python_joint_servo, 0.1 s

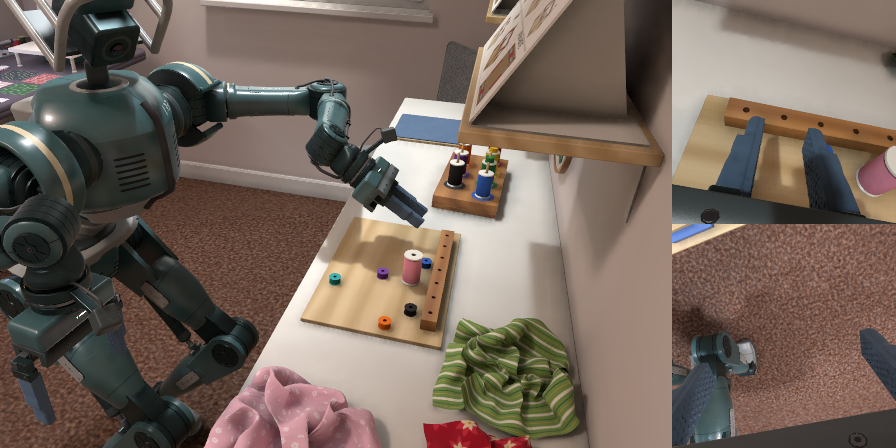R joints -1 92 18 116 -81 104 -153, 336 -423 60, 0 0 -100, 0 -100 0, 110. L joints 90 31 -87 102 -146 80 80, 617 107 81, 84 7 -53, 8 -100 0, 31. Torso joints 221. Base. Camera 793 -769 571, -31 81 -50, 93 37 3
right.servo_j([-0.017, 1.598, 0.312, 2.024, -1.415, 1.823, -2.662])
right.gripper.move(0.110)
left.servo_j([1.573, 0.533, -1.521, 1.779, -2.545, 1.397, 1.397])
left.gripper.move(0.031)
torso.move(0.221)
base.move(0.000, 0.000, 0.000)

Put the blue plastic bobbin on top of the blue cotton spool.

right.servo_j([-0.016, 1.600, 0.314, 2.023, -1.412, 1.824, -2.662])
left.servo_j([1.550, 0.413, -1.550, 1.734, -2.618, 1.445, 1.476])
torso.move(0.219)
